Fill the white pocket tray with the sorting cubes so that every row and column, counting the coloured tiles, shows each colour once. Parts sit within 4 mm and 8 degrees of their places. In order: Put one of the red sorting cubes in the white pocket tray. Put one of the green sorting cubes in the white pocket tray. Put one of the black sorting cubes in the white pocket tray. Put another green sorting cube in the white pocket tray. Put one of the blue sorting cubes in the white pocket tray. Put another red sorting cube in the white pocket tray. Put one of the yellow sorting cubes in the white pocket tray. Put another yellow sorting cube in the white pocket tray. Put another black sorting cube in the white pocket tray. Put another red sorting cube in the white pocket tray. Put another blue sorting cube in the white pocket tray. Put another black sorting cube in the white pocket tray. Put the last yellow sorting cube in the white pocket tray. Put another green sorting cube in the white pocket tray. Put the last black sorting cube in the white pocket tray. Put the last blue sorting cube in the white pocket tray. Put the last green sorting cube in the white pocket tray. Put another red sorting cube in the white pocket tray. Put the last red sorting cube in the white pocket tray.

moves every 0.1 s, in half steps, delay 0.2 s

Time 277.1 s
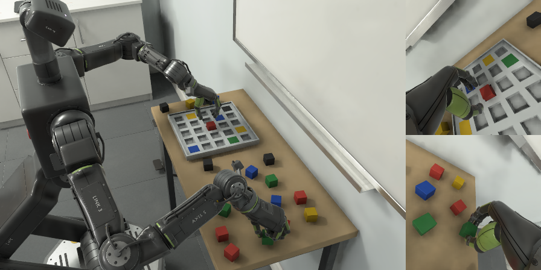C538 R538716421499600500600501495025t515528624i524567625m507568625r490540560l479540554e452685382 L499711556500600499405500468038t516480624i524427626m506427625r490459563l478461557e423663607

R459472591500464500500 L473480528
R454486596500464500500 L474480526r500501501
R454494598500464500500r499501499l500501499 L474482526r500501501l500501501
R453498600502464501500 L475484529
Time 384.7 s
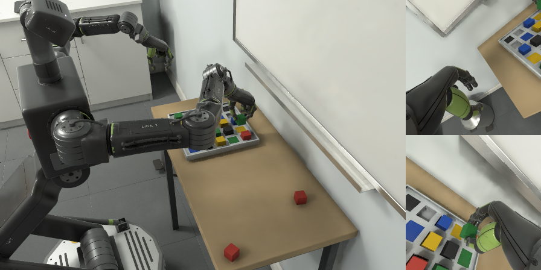C538 R528708550499600499595501531025t515525624i525564626m507566625r490542556l478541551e492659467 L453691614500600499405499469037t515479624i523427625m506427625r490459566l479461559e356653624

R477510573e466498577
R483514553e471500561
R488514534
R494512515
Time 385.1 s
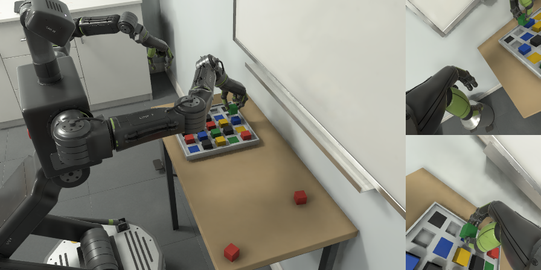C538 R523710567499600499595501531025t515525624i525564626m507566625r490543556l478541551e486659484 L453691614500600499405499469037t515479624i523427625m506427625r490459566l479461559e356652624

hold
hold
hold
hold
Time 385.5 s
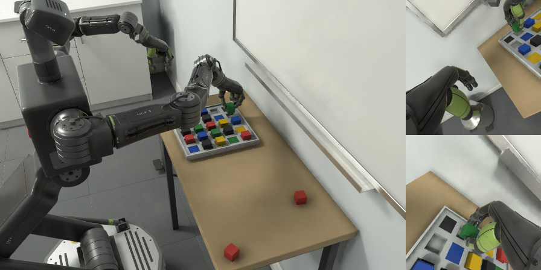C538 R522712571499600500595501531025t515525624i525564626m507566625r490543556l478541551e484660486 L453691614500600499405499469037t515479624i523427625m506427625r490459566l479461559e356652624

hold
hold
R500496496
hold
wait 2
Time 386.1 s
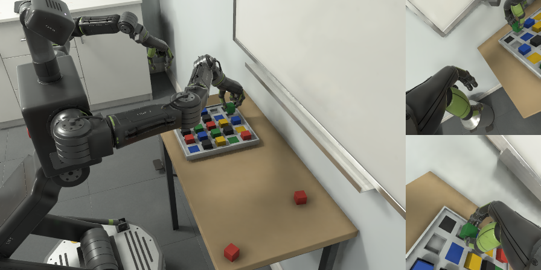C538 R522712570499600500595501531025t515525624i525564626m507566625r490543556l478541551e484660486 L453691614500600499405499469037t515479624i523427625m506427625r490459566l479461559e356652624

R501502498504502500500
R503508497509506499500
R504516495
R502524496504502502500
R502526496
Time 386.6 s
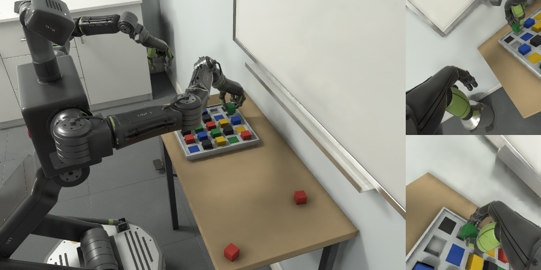C538 R523714571500600504596499529025t515525624i525564626m507566625r490543556l478541551e485662485 L453691614500600499405499469037t515479624i523427625m506427625r490459566l479461559e356652624

R501522498
R499512497
hold
hold
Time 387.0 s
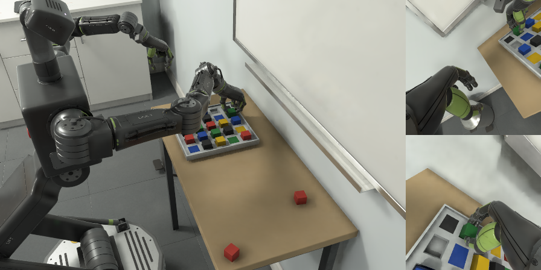C538 R523719571499600504596500528025t515525624i525564626m507566625r490543556l478541551e484665485 L453691614500600499405499469037t515479624i523427625m506427625r490459566l479461559e356652624

R499498497t502516496i498491497m500494498
R499500497t501506499i499497499m500498499
Rt500499500i500501500m500501500
R500496496t500497500i500503500m500503500
R503480486t500495500i500505500m500505500
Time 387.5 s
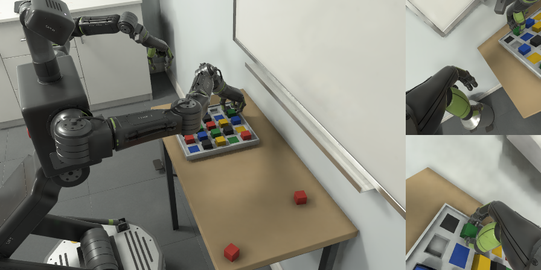C538 R523720570499600504596500528027t515524624i524566626m507566625r490543556l478541551e484665485 L453691614500600499405499469037t515479624i523427625m506427625r490459566l479461559e356652624

R510466470t500495500i500508500m500506500r500500503l500500503
R519462447500502500500t500498500i500506500r500499504l500499503
R528468425500504500500i500502500r500498507l501498506
R534478410t500501500r500499504e531486418
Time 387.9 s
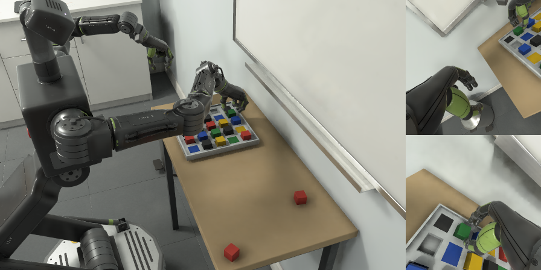C538 R525714564499600504596500528039t515519624i524573626m507573625r490542559l478541553e488663478 L453691614500600499405499469037t515479624i523427625m506427625r490459566l479461559e356652624

R538486401500502500500t500501500r500500504l500500503e528486414
R540494397497504501500r500500502l500500502
R538496397497504501500r500500502l500500502
R538498397497504501500r500500502
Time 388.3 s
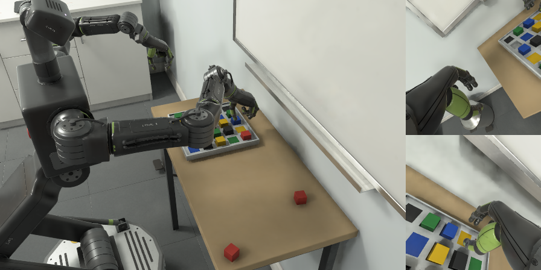C538 R534711544500600504597499525038t515520624i524573626m507573625r490541564l478540558e494661459 L453691614500600499405499469037t515479624i523427625m506427625r490459566l479461559e356652624

R540498397r500500501
R540498397500504500500r500499501e499492418
R540498397500504500500
R539498399498504499500
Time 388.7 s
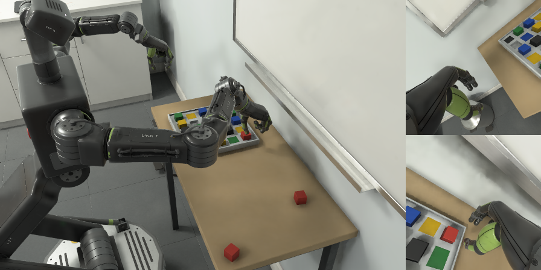C538 R543711522500600503597500523038t515521624i524573626m507573625r490541566l478539559e495661441 L453691614500600499405499469037t515479624i523427625m506427625r490459566l479461559e356652624

R539500399497504501500
R540498397497504501500
R540498397500504500500e482494434
R540498397500504500500
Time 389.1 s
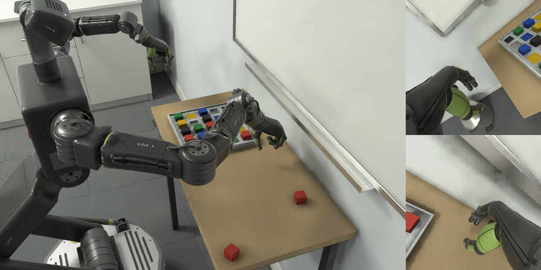C538 R552711501499600502598500520038t515521624i524573626m507573625r490540566l478539559e493661425 L453691614500600499405499469037t515479624i523427625m506427625r490459566l479461559e356652624

R540496397498504499500
R540500397498504499500
R539502399498504499500
R535504409498504499500
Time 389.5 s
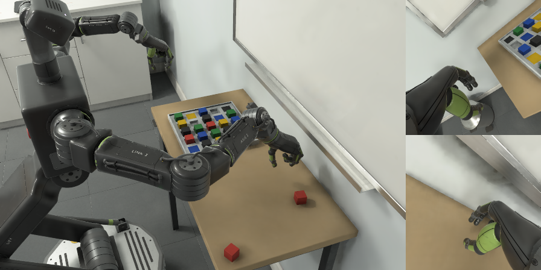C538 R561711479500600501599500517038t515521624i524573626m507573625r490540566l478539559e488660413 L453691614500600499405499469037t515479624i523427625m506427625r490459566l479461559e356652624

R531508420e485496472
R523514438500502500500
R516514457500504500500
R506510479
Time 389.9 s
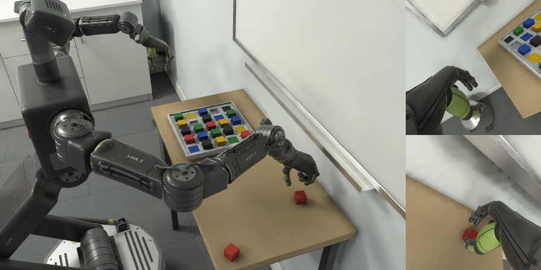C538 R568714461500600500599500515038t515521624i524573626m507573625r490540566l478539559e485660407 L453691614500600499405499469037t515479624i523427625m506427625r490459566l479461559e356652624

hold
hold
hold
hold
hold
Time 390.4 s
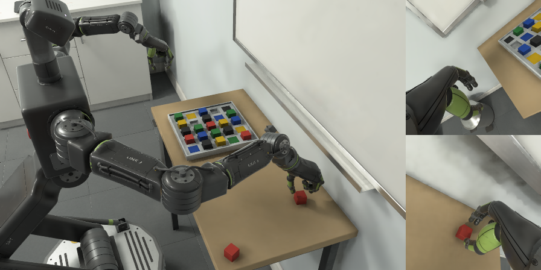C538 R569715459499600500599501514038t515521624i524573626m507573625r490540566l478539559e485661407 L453691614500600499405499469037t515479624i523427625m506427625r490459566l479461559e356652624

R497498501
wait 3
R498506499498498499500t500498500i499502500m499502500
R497514501
R500524500500498500500m500501500
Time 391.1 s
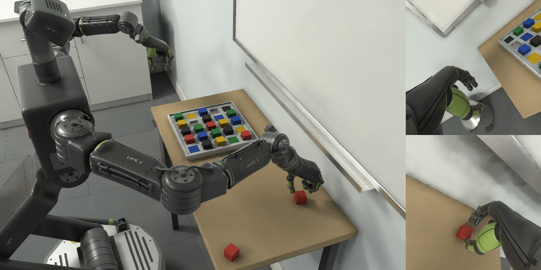C538 R569715459500600500599500514038t515521624i524573626m507573625r490540566l478539559e485661407 L453691614500600499405499469037t515479624i523427625m506427625r490459566l479461559e356652624

R500526500i500501500
R498518499
hold
hold
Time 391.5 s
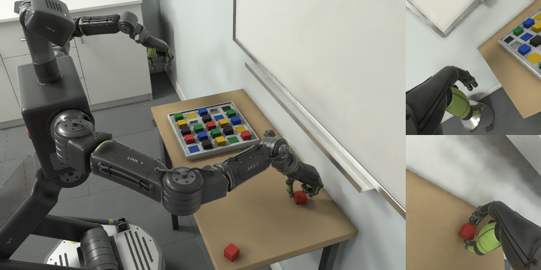C538 R569721459499600500599501515041t515519624i523575626m506575625r490540566l478539559e485663407 L453691614500600499405499469037t515479624i523427625m506427625r490459566l479461559e356652624

hold
R498498499t500511500i500488500m500488500
R498500499t500505499i500496499m500498499
Rt500504500i500495500m500497500
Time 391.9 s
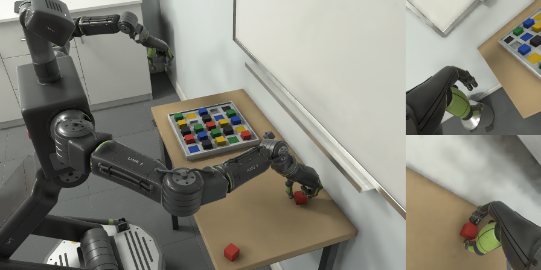C538 R569721459500600500599500515037t515521624i524573626m507572625r490540566l478539559e485663407 L453691614500600499405499469037t515479624i523427625m506427625r490459566l479461559e356652624

Rt500501500i500497500m500498500
Rt501510498i500492499m499493499r500500498l501500499
Rt501518495i499489497m499490497r500500497l501500497
Rt502521493i499489496m499490496r500500497
